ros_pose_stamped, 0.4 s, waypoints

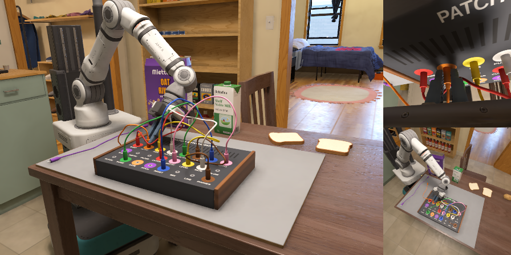R 629 -43 80, 2 -66 -75, 100 4 -1, 10. Base. Camera 1381 -498 392, -74 61 -30, 64 77 -3
pose: {position: {x: 0.6285, y: -0.0430, z: 0.0798}, orientation: {x: 0.647, y: 0.675, z: -0.248, w: 0.254}}
gripper: {position: 0.0104}
base: {forward: 0.0000, left: 0.0000, turn_left: 0.000}

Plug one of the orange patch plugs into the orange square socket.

pose: {position: {x: 0.6284, y: -0.0426, z: 0.0795}, orientation: {x: 0.646, y: 0.675, z: -0.248, w: 0.255}}
gripper: {position: 0.0225}
base: {forward: -0.0002, left: 0.0000, turn_left: 0.000}
